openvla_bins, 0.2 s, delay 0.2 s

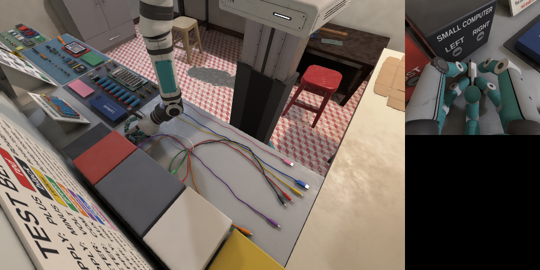R -307 4 824, -78 47 41, 39 -14 91, 27, tips 0 -29 146, 28 -9 147, 8 11 147, 12 -17 93, -13 -5 147. Base. Camera 669, -3 -60 -80

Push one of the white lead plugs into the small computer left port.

128 128 128 128 128 128 43 128 128 128 128 128 128 127 129 128 128 128 128 127 128 128 128 128 128
